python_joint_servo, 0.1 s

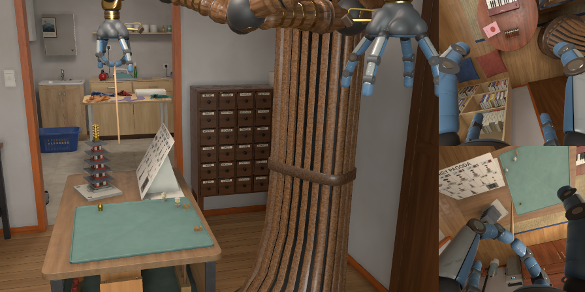R joints 90 106 -89 117 105 -84 28, 505 -527 589, 0 -1 -100, 100 -5 0, 2, tips 0 -11 162, 116 0 177, 0 11 162, -116 0 177. L joints -15 89 74 118 -96 -105 -13, 471 564 607, 0 0 -100, 0 -100 0, 195, tips 0 110 179, 110 0 179, 0 -110 179, -110 0 179. Torso joints 600. Base. Camera 1467 983 721, -69 -67 -25, -70 72 1
right.servo_j([1.578, 1.854, -1.552, 2.034, 1.831, -1.466, 0.490])
right.gripper.move(0.002)
right.move_thumb(0.000, -0.011, 0.162)
right.move_index(0.116, 0.000, 0.177)
right.move_middle(0.000, 0.011, 0.162)
right.move_ring(-0.116, 0.000, 0.177)
left.servo_j([-0.265, 1.546, 1.285, 2.051, -1.684, -1.832, -0.227])
left.gripper.move(0.195)
left.move_thumb(0.000, 0.110, 0.179)
left.move_index(0.110, 0.000, 0.179)
left.move_middle(0.000, -0.110, 0.179)
left.move_ring(-0.110, 0.000, 0.179)
torso.move(0.600)
base.move(0.000, 0.000, 0.000)

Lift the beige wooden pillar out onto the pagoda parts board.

right.servo_j([1.535, 1.830, -1.585, 2.091, 1.792, -1.432, 0.582])
right.gripper.move(0.000)
right.move_thumb(0.000, -0.004, 0.157)
right.move_middle(0.000, 0.000, 0.154)
